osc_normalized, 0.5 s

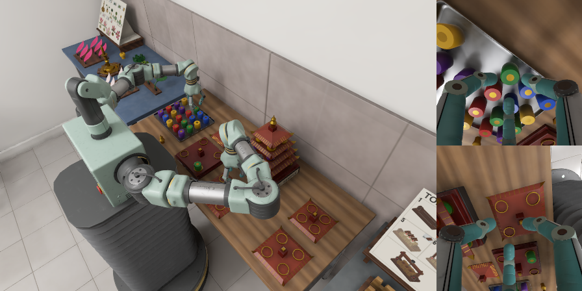R 378 -249 190, 0 0 -100, -71 71 0, 45, tips 0 -31 147, 27 15 147, -27 15 147. L 598 349 74, 0 0 -100, 91 -41 0, 42, tips 0 29 146, 25 -14 146, -25 -15 146. Base. Camera -65 -787 1118, 39 56 -73, 78 -63 -6

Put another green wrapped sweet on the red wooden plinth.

[0.000, 0.000, 0.000, 0.000, 0.000, 0.000, 0.35, 0.000, 0.000, 0.000, 0.000, 0.000, 0.000, 0.000, 0.000, 0.000, 0.005, 0.004, -0.003, -0.004, 0.006, 0.015, 0.41, 0.000, 0.000, 0.000, 0.000, 0.000, 0.000, 0.000, 0.000, 0.000, 0.000, 0.000, 0.000]
